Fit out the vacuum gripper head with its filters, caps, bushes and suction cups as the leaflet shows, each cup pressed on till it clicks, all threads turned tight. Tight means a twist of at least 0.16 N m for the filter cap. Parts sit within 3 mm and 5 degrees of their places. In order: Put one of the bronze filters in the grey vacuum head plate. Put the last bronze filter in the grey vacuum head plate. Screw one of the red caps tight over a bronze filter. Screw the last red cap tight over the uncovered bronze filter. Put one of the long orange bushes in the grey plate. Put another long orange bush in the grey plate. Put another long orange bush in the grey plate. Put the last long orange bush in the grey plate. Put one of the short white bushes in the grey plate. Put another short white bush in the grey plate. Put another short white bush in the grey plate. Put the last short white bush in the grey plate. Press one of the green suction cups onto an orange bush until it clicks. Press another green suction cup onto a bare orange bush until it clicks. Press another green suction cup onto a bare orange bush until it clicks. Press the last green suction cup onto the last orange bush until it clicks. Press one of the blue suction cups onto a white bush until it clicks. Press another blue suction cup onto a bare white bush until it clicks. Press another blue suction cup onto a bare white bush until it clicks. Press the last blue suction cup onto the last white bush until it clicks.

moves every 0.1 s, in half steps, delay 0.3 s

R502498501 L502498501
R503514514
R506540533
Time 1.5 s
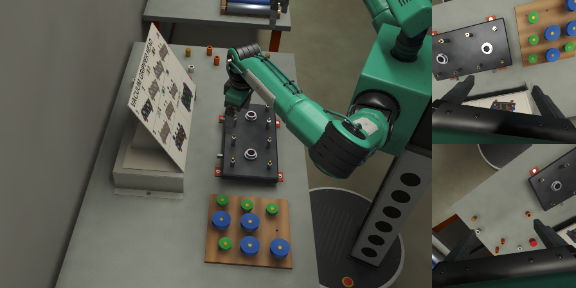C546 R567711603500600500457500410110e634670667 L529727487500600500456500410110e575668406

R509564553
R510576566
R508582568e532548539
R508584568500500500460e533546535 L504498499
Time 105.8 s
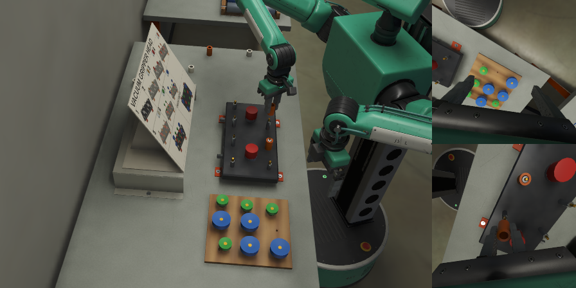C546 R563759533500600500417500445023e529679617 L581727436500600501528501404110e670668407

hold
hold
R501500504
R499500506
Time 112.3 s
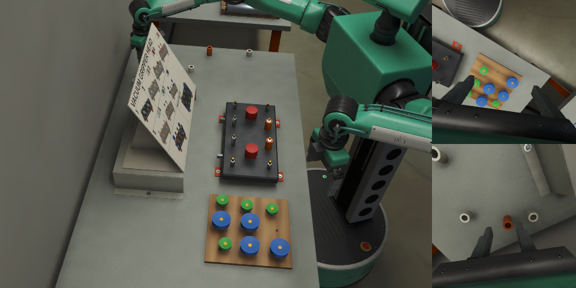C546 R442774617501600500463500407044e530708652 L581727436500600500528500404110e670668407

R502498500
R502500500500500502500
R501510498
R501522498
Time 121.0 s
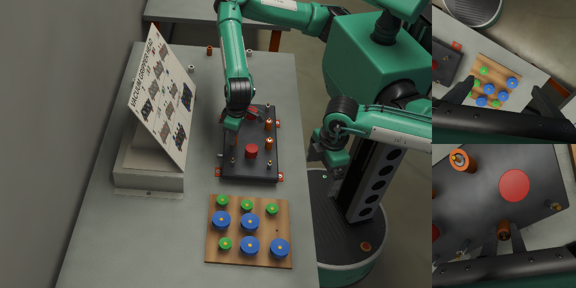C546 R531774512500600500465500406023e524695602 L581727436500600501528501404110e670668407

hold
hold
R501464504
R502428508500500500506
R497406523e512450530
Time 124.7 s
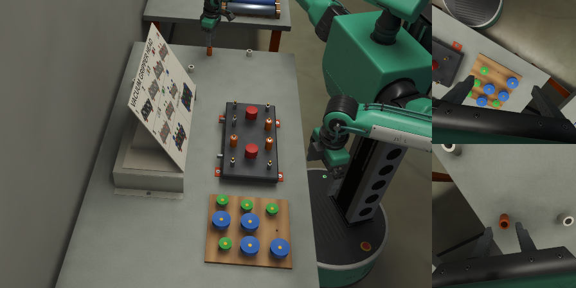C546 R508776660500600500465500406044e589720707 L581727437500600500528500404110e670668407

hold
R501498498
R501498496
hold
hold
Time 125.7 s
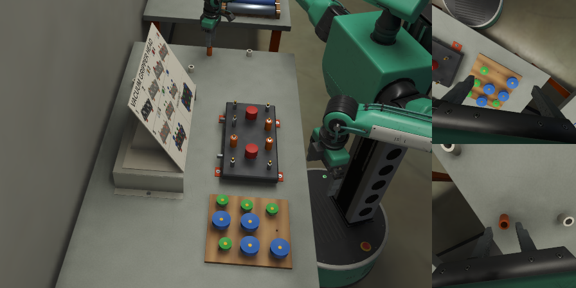C546 R508776659500600500465500406044e589720707 L581727437500600500528500404110e670668407

R502540501
R502526500
R502512500
hold
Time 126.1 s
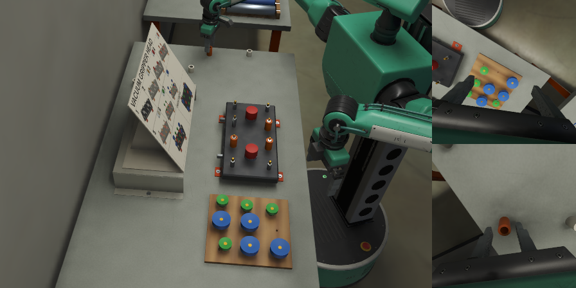C546 R508784660500600500465500406044e588720707 L581727436500600500528500404110e670668407

R502498500
R502498500500500500470
hold
hold
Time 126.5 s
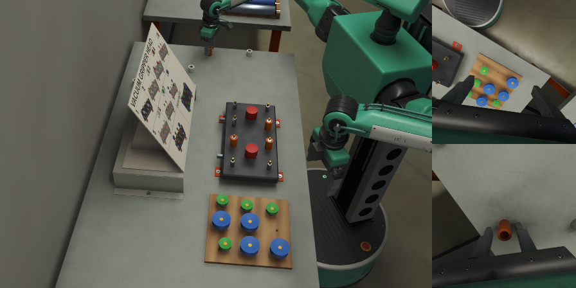C546 R507787660500600500465500406044e588720707 L581727436500600500528500404110e670668407

hold
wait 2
R504468484
R510442465
R514440433
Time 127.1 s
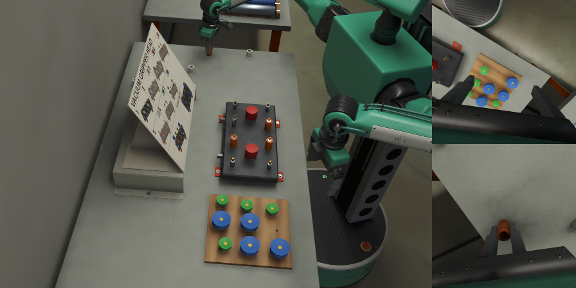C546 R507787660500600500465500406022e588720707 L581727436500600500528500404110e670668407

R520456405
R522468389e449472476
R524474387e444464473
R526476389498500500500
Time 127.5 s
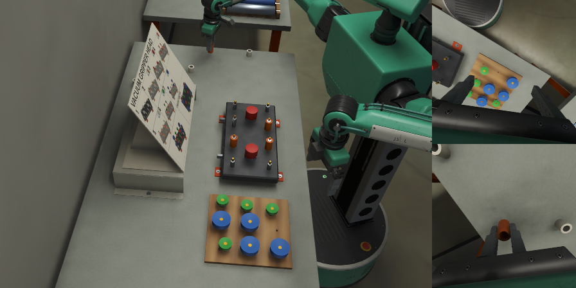C546 R509779653500600500465500406022e586719706 L581727437500600500528500404110e670668407

R526476389
R526476389
R524476389e427460446
R524476387e425456436
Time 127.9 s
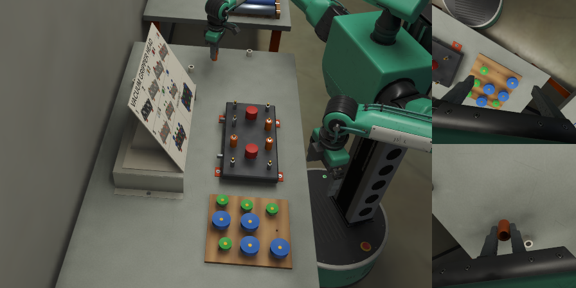C546 R513773630500600501465501406022e574712701 L581727436500600500528500404110e670668407

R524476387e425456430
R524476389e428460423
R524476389e430462416
R524476389e435462411
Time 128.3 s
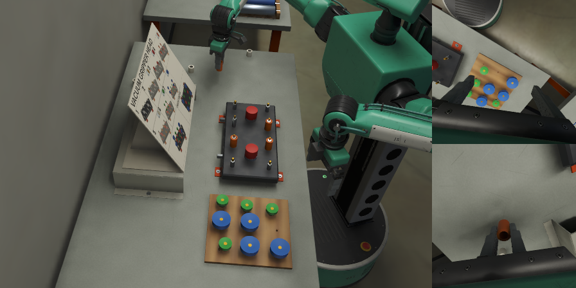C546 R518768606500600501465500406022e559704690 L581727436500600500528500404110e670668407

R522476389e440462406
R522476388e445464400
R522476389e450468397
R524476389e455472394
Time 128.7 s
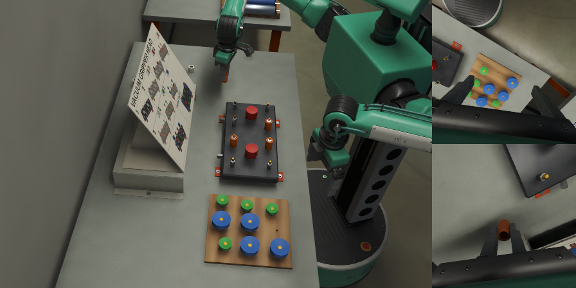C546 R523764583500600501465501406022e545696673 L581727436500600500528500404110e670668407

R524476389e461478392
R524480389e469478390
R522484396
R519500417
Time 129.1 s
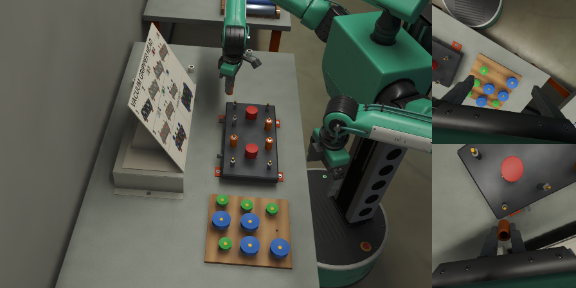C546 R527759560500600501465501406022e534688651 L581727436500600500528500404110e670668407

R514516447
R507516478
hold
hold
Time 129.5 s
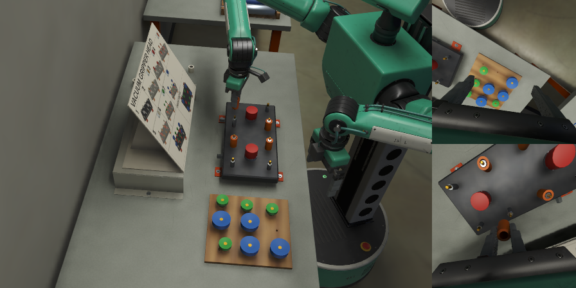C546 R532757538500600501465501406022e529685630 L581727436500600501528501404110e670668407

hold
hold
hold
hold
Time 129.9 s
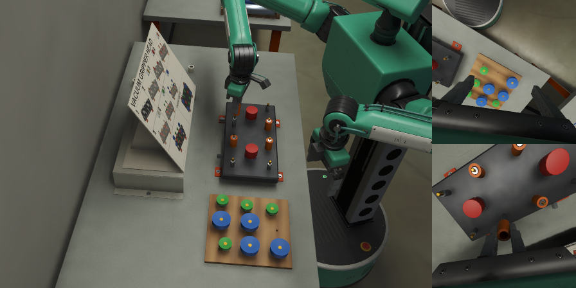C546 R533759535500600500465500406022e528686627 L581727436500600500528500404110e670668407

R501500504
hold
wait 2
R499506504
R497514505
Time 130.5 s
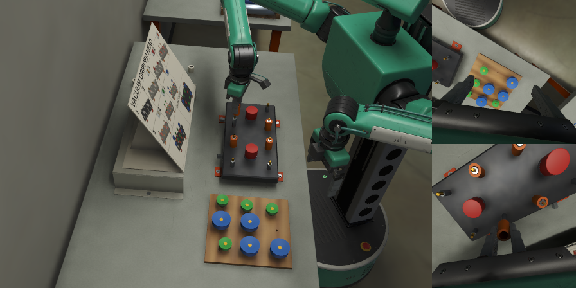C546 R533759535500600500465500406022e528686627 L581727436500600501528501404110e670668407

R497522505
R499522502
R500518502
R502514501
R503510503
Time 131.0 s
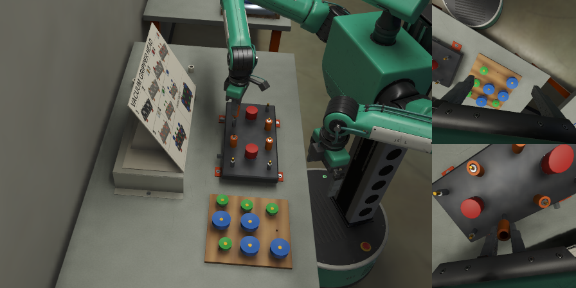C546 R532762535500600500465500406022e527688627 L581727436500600501528501404110e670668407

R501508504
hold
hold
hold
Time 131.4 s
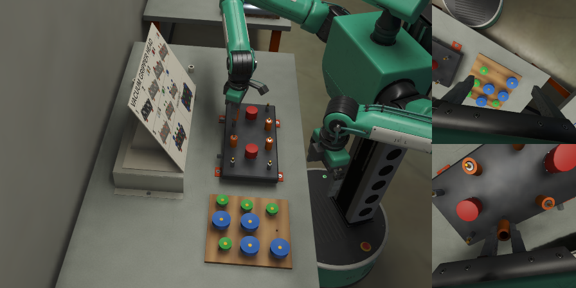C546 R532766535500600500465500406022e526690626 L581727436500600501528501404110e670668407

R502514501e499502494
R502528501
R500536502
R501534504
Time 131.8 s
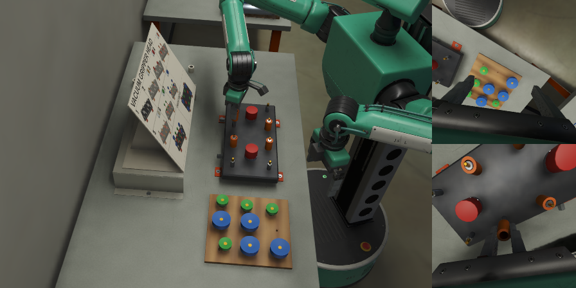C546 R532766535500600500465500406022e526690626 L581727436500600501528501404110e670668407

R501524504
R503514503500500500516
hold
hold
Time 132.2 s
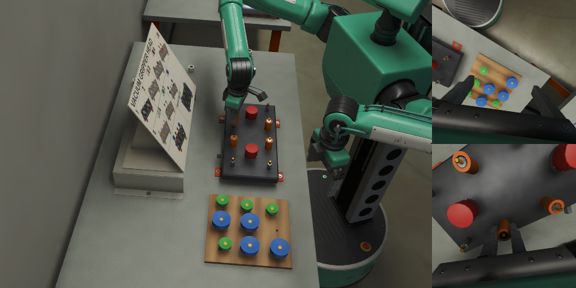C546 R532773535500600500465500406022e525693625 L581727436500600501528501404110e670668407

R500498502
hold
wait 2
R501462504
R502428508499500502506
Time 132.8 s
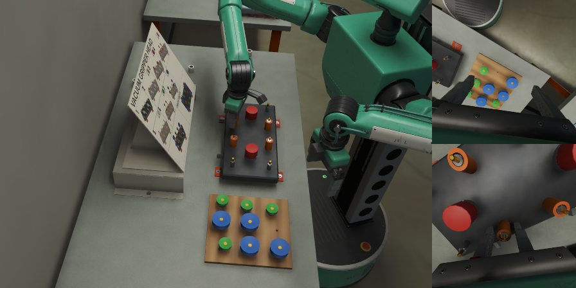C546 R532775535500600500465500406038e525694625 L581727436500600501528501404110e670668407

R506406525e519454536
R512414549500500500500e523458552
R515442577e525476578
R517478601e528498598
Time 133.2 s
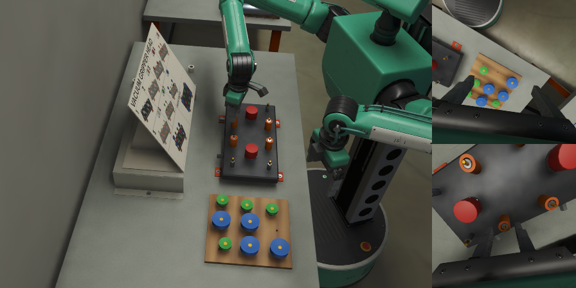C546 R532763537499600500465499406044e527688629 L581727436500600501528501404110e670668407

R519502613e533514607
R520510615e537522610
R521516612e543526607
R519516613e551530609
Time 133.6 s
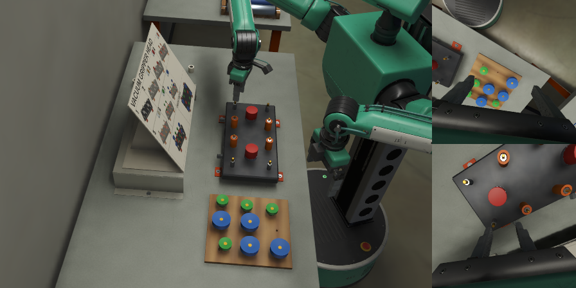C546 R535756553499600500465499406044e532685642 L581727436500600501528501404110e670668407

R521516612e561534606
R519516611
R519516613
R519516613
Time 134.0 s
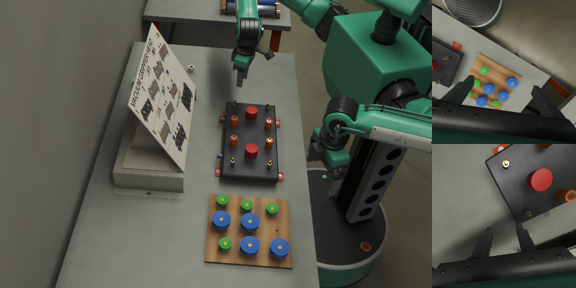C546 R539759576499600499465499406044e541690666 L581727436500600501528501404110e670668407

R521516612
R521516612
R519514611
R519516611
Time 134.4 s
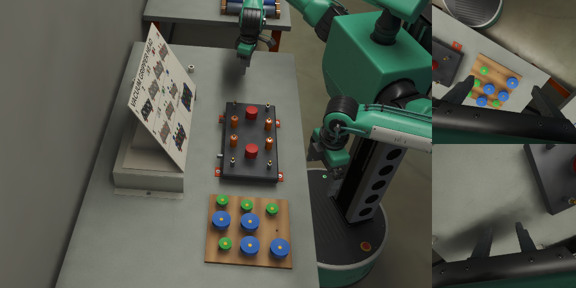C546 R542763599499600499465499406044e558700688 L581727436500600501528501404110e670668407

R519516611
R519516613e629578538
R519514613e628580526
R519516611e623576513
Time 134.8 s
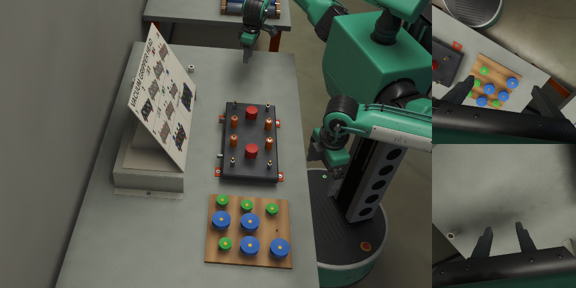C546 R546766622499600499465499406044e583716705 L581727436500600501528501404110e670668407

R519518611501500498500e617552506
R518522607e610520502
R515530585e587494501
R509532555
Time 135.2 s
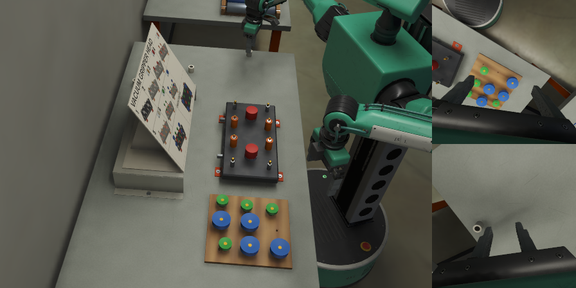C546 R550770645499600499465499406044e611733711 L581727437500600501528501404110e670668407

R503522528
R500508510
hold
hold
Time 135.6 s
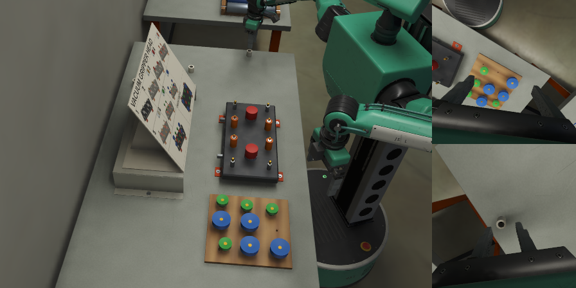C546 R553776660500600499465499406044e629735711 L581727436500600500528500404110e670668407

hold
hold
hold
R501498498
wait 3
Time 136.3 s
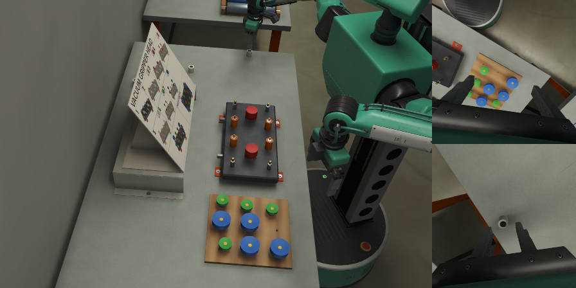C546 R553776660500600500465500406044e630735711 L581727436500600500528500404110e670668407

R498510507
R493524512
R495544512
R499554504
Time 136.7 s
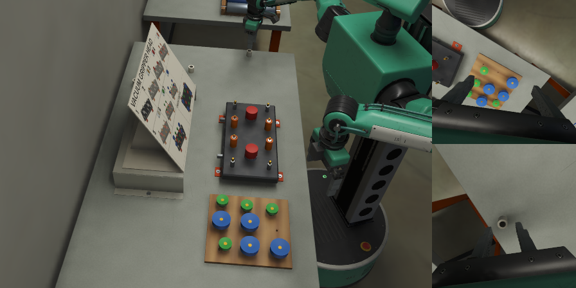C546 R553776660500600500465500406044e630735711 L581727436500600500528500404110e670668407

R502550501e504502499
R502534500
R502518500
hold
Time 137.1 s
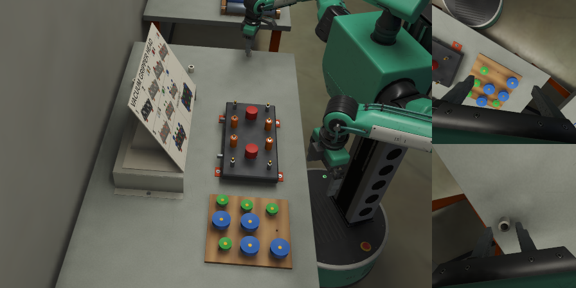C546 R551785662501600500465500406044e631733711 L581727436500600500528500404110e670668407

hold
R502498500500500502470
hold
hold
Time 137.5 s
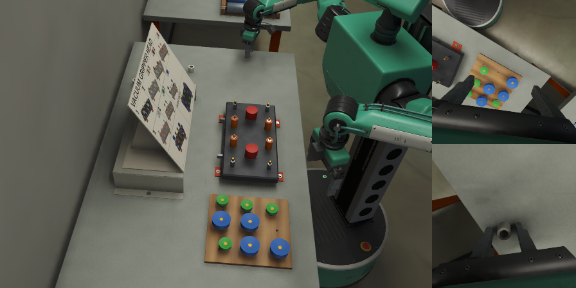C546 R551790662500600500465500406044e631734711 L581727436500600500528500404110e670668407

hold
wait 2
R499468488
R494442468
R489442437e433488504
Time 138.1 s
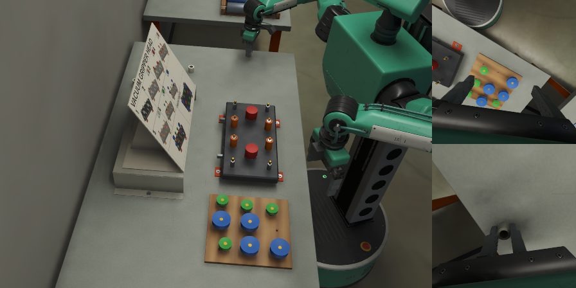C546 R551790662500600500465500406023e631734711 L581727436500600500528500404110e670668407

R482460410e402480503
R478470394
R475474391
R478476392
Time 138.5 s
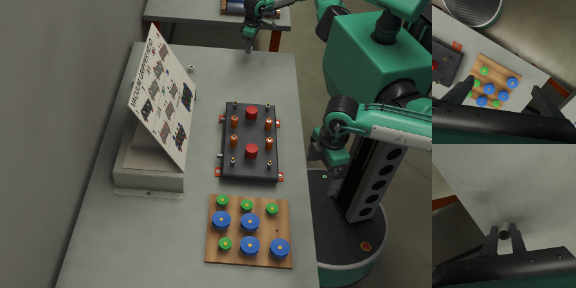C546 R550781655499600500465500406023e625732712 L581727436500600500528500404110e670668407

R480476392
R480478392
R480478392
R487478390e377440435
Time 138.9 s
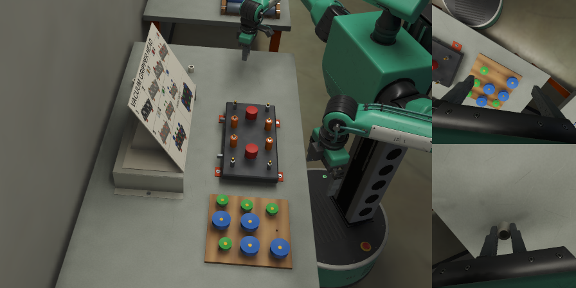C546 R545776633500600501465501406023e598723710 L581727436500600500528500404110e670668407

R500476391
R517474393
R531476393
R543478397
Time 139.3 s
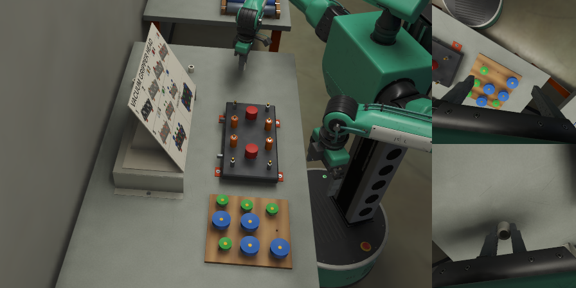C546 R541772611500600500465500406023e571712699 L581727436500600500528500404110e670668407

R550478401e420452402
R555478404e428450392
R557478404e433454387
R556478402e439460379
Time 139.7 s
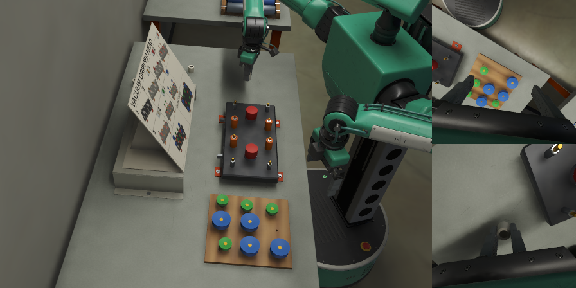C546 R546767588500600501465501406023e550701681 L581727436500600500528500404110e670668407

R553484407e450464379
R542502426
R527516452
R513514478
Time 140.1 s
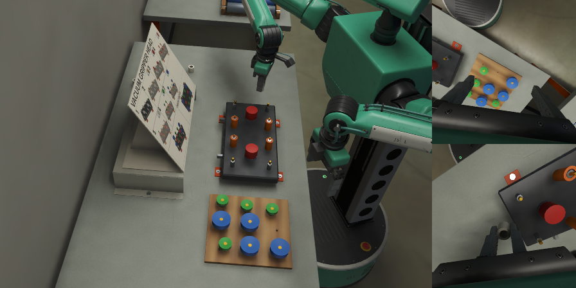C546 R557763568500600501465501406023e536691657 L581727436500600500528500404110e670668407

R505506497
hold
hold
hold
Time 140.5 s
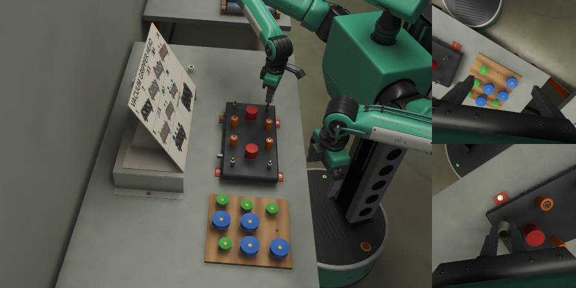C546 R563764556500600500465500406023e530689641 L581727436500600501528501404110e670668407

hold
hold
R501498504
hold
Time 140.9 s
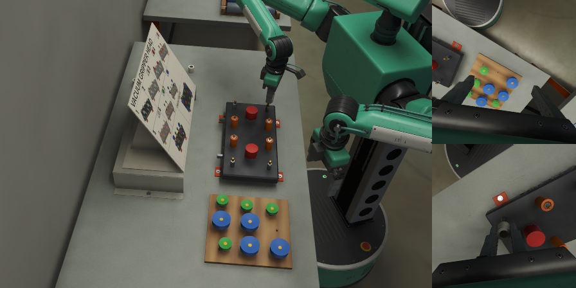C546 R564765557500600500465500406023e530689641 L581727436500600501528501404110e670668407

hold
R500500502
hold
R499504502
R497512503
R497520505
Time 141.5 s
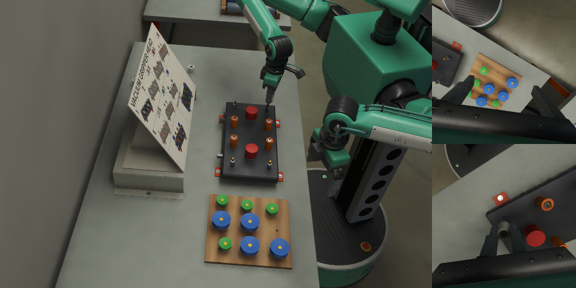C546 R563765557500600500465500406023e530689642 L581727436500600501528501404110e670668407

R499526504
R502524501
R502518501
R502512501
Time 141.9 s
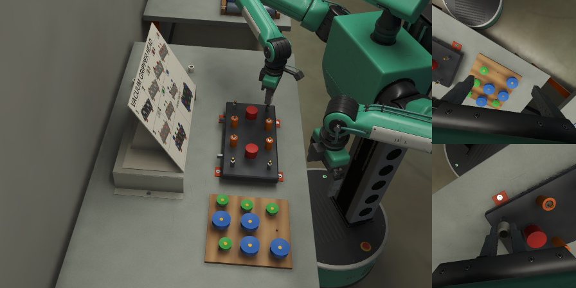C546 R563767557500600500465500406023e529691642 L581727436500600501528501404110e670668407

R500510502
R500506502
hold
hold
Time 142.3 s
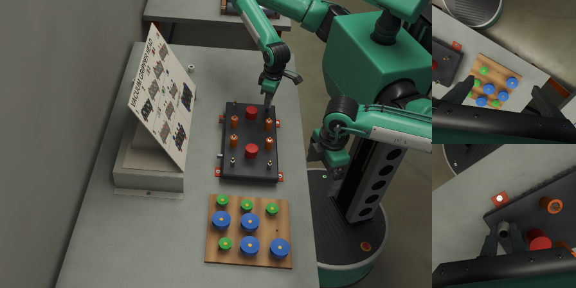C546 R563772557500600500465500406023e528694641 L581727436500600501528501404110e670668407

R503508503
R503516503e498504499
R500520502
R500518500
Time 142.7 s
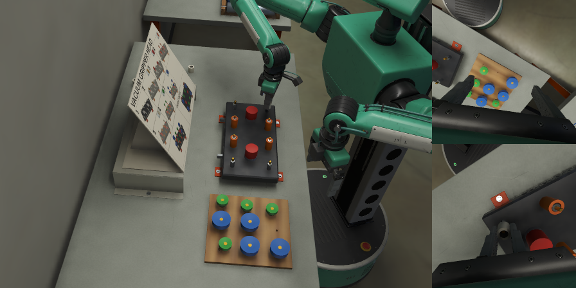C546 R563772557500600500465500406023e528694641 L581727436500600501528501404110e670668407

R502514501
R502510501500500500515
hold
R500502502
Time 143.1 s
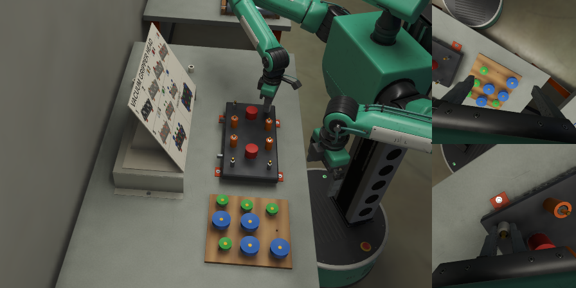C546 R563777557500600500465500406023e527696640 L581727436500600501528501404110e670668407

hold
hold
hold
R494472518
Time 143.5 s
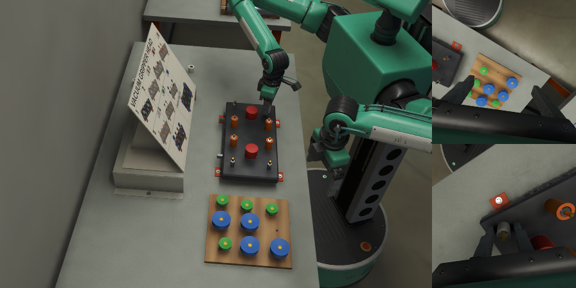C546 R563778557500600500465500406038e527697639 L581727436500600501528501404110e670668407

R482448537500500500506
R467454568
R455478591500498500500e554508627
R448494606e568520634
R446500606500498500500e576528625
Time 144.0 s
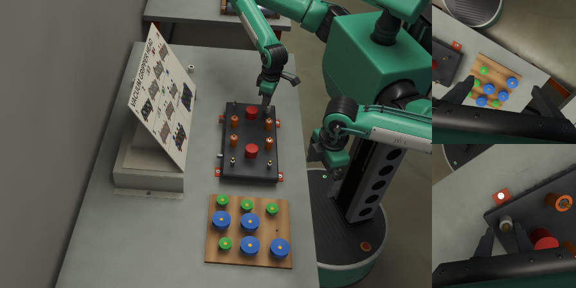C546 R561773560500600500465500406041e530695645 L581727436500600501528501404110e670668407

R446502606
R444502606500498502500
R441502603502496501500
R437502598
